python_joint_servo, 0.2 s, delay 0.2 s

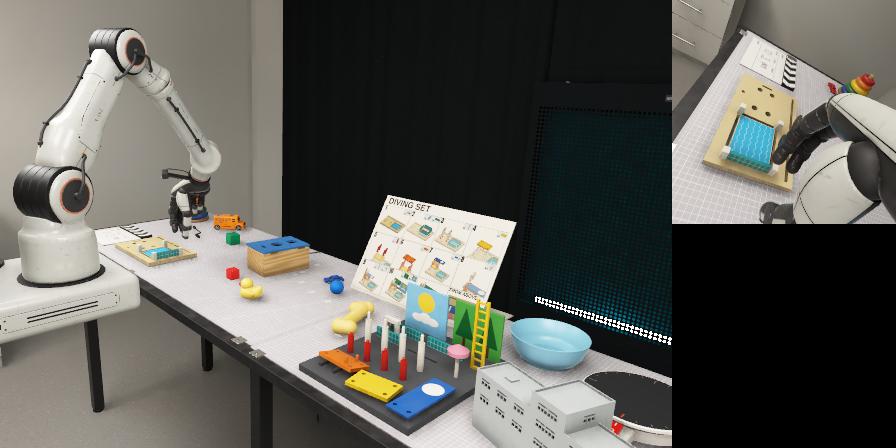R joints -23 28 108 50 45 -114, 524 351 121, -6 5 -100, 20 98 4, 47, tips 21 32 176, 33 101 178, 9 101 177, -14 58 94, -30 56 84. Torso joints 518. Base. Camera -280 -1204 587, 67 70 -25, 73 -68 3
arm.servo_j([-0.403, 0.497, 1.890, 0.875, 0.785, -1.996])
arm.gripper.move(0.047)
arm.move_thumb(0.021, 0.032, 0.176)
arm.move_index(0.033, 0.101, 0.178)
arm.move_middle(0.009, 0.101, 0.177)
arm.move_ring(-0.014, 0.058, 0.094)
arm.move_little(-0.030, 0.056, 0.084)
torso.move(0.518)
base.move(0.000, 0.000, 0.000)

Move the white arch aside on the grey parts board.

arm.servo_j([-0.280, 0.386, 2.006, 0.850, 0.700, -1.759])
arm.gripper.move(0.053)
arm.move_thumb(0.021, 0.029, 0.176)
arm.move_index(0.033, 0.104, 0.178)
arm.move_middle(0.009, 0.104, 0.177)
arm.move_ring(-0.014, 0.058, 0.093)
arm.move_little(-0.030, 0.056, 0.085)
